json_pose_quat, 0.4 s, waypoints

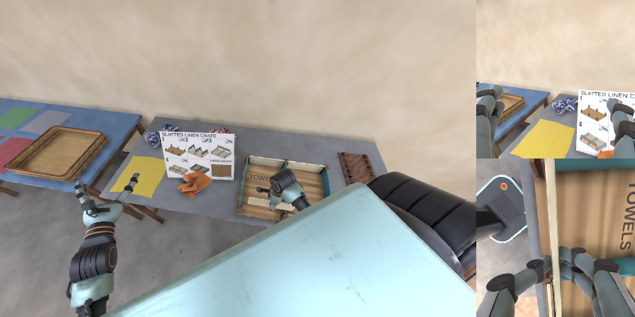R 288 -287 166, 3 -2 -100, 82 -57 3, 1, tips 0 -10 144, 12 9 146, -12 9 146. L 509 249 434, 99 -11 -5, -11 -98 -17, 126, tips 0 75 145, 12 -74 147, -12 -74 147. Base. Head -25 55. Camera 116 -31 903, 52 -24 -82, -42 -91 0
{"right": {"position": [0.288, -0.287, 0.166], "rotation": [0.014, 0.886, 0.464, 0.007], "gripper": 0.001, "thumb": [0.000, -0.010, 0.144], "index": [0.012, 0.009, 0.146], "middle": [-0.012, 0.009, 0.146]}, "left": {"position": [0.509, 0.249, 0.434], "rotation": [0.021, -0.716, 0.099, -0.691], "gripper": 0.126, "thumb": [0.000, 0.075, 0.145], "index": [0.012, -0.074, 0.147], "middle": [-0.012, -0.074, 0.147]}, "base": [0.000, 0.000, 0.000], "head": [-0.437, 0.958]}

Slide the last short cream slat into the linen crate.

{"right": {"position": [0.289, -0.249, 0.157], "rotation": [0.014, 0.885, 0.464, 0.006], "gripper": 0.000, "thumb": [0.000, 0.016, 0.128], "index": [0.012, -0.014, 0.134], "middle": [-0.012, -0.014, 0.135]}, "left": {"position": [0.509, 0.250, 0.434]}, "head": [-0.434, 0.958]}
